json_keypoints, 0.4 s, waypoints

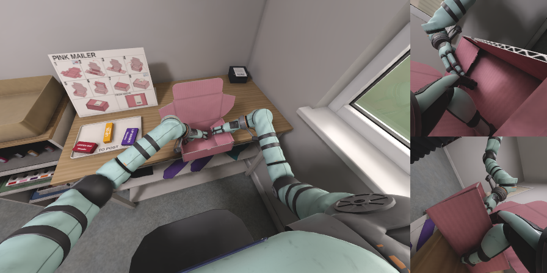R 503 -229 831, 38 30 -88, 2 95 33, 60, tips 13 3 105, 17 77 105, 4 76 105. L 504 -103 810, 25 0 -97, -4 100 -1, 81, tips 13 15 101, 18 -94 102, 3 -94 103. Base. Camera 125 -22 1369, 56 -19 -80, -28 -96 3
{"right": {"points": [457.6, -264.0, 936.8, 502.1, -266.5, 818.4, 503.6, -190.5, 844.6], "thumb": [12.6, 3.2, 105.1], "index": [17.3, 76.9, 105.5], "middle": [3.8, 75.5, 105.4]}, "left": {"points": [474.0, -103.3, 926.2, 501.5, -53.2, 809.3, 505.8, -153.7, 810.5], "thumb": [12.5, 15.3, 100.7], "index": [17.8, -93.7, 101.7], "middle": [2.9, -94.2, 102.7]}, "base": [0.0, 0.0, 0.000]}

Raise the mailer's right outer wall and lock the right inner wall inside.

{"right": {"points": [458.6, -258.2, 936.0, 503.3, -266.7, 819.0, 504.6, -195.5, 837.4], "thumb": [12.7, 7.7, 105.5], "index": [17.4, 72.5, 105.9], "middle": [3.7, 74.7, 105.4]}, "left": {"points": [474.8, -102.6, 915.2, 502.6, -51.4, 798.8, 507.0, -151.9, 799.2], "thumb": [17.7, 4.6, 103.6], "index": [20.0, -81.8, 105.5], "middle": [3.5, -94.5, 103.0]}, "base": [0.1, 0.0, 0.000]}
